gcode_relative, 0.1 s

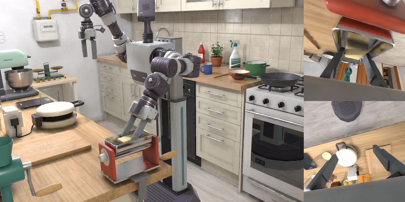R 446 26 370, 0 0 -100, 0 100 0, 104. L 603 635 136, 61 0 -79, 0 100 0, 54. Camera 1142 1564 582, -55 -79 -27, -81 58 -4

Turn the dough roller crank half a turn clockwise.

T2 G91 G1 X-4.8 Y-0.7 Z13.5
